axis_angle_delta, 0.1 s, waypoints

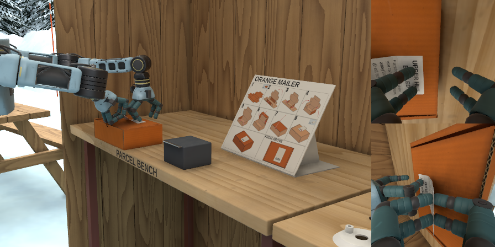R 515 121 961, 71 19 -68, -66 -16 -73, 0, tips 19 -6 108, 19 6 107, -19 6 108, -19 -6 108. L 608 143 941, 6 1 -100, 97 25 6, 55, tips 19 36 119, 19 -35 117, -19 -34 117, -19 37 119. Base. Camera 125 -1557 1289, 35 91 -20, 93 -36 0

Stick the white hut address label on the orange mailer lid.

right position: 0.0 0.0 0.0; rotation: 0.52 0.70 0.49 0.1; gripper: 0.1; thumb: 0.0 0.4 -0.3; index: 0.0 -0.5 -0.5; middle: 0.0 -0.6 -0.5; ring: 0.0 0.4 -0.4
left position: 0.1 0.0 -0.6; rotation: 0.25 -0.97 0.04 0.7; gripper: 5.9; thumb: 0.0 0.0 0.0; index: 0.0 -0.3 0.2; middle: 0.0 -0.5 0.3; ring: 0.0 0.1 0.0
base: 0.0 0.0 0.0
